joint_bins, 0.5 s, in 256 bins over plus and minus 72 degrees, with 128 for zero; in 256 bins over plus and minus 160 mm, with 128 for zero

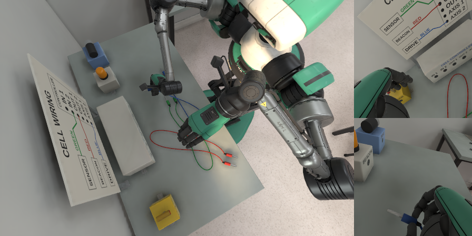R joints 126 22 -122 105 -91 102 9, 507 -156 62, 35 -11 -93, -30 -95 -1, 2, tips 18 35 106, 18 59 108, 7 45 63, -10 42 57, -22 42 51. L joints 125 56 -73 121 85 -98 63, 461 156 297, 0 0 -100, -100 0 0, 96, tips 15 12 123, 21 -106 124, 4 -106 125, -13 -107 122, -28 -104 102. Torso joints 166. Base. Camera 583 254 814, -15 -28 -95, -88 47 0

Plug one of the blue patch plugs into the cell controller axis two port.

121 121 125 110 110 112 98 0 128 128 128 128 128 128 128 128 128 128 129 127 128 128 128 128 128 128 128 128 128 128 255 128 128 128 128 128 128 128 128 128 128 128 128 128 128 128 128 128 128 128
